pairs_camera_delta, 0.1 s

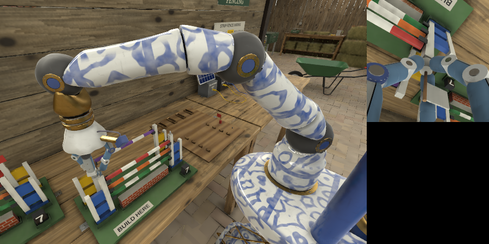R -224 123 454, -4 82 57, -66 41 -63, 10, tips 0 -14 147, 9 5 147, -13 7 147. Base. Camera 1407, 0 -85 -53

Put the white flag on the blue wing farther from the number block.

position x=+0 y=+4 z=+2 grip=-10 thumb thumb_x=-1 thumb_y=+7 thumb_z=-3 index index_x=-3 index_y=-2 index_z=-2 middle middle_x=+7 middle_y=-7 middle_z=-4 | base forward=+0 left=+0 turn_left=+0.0
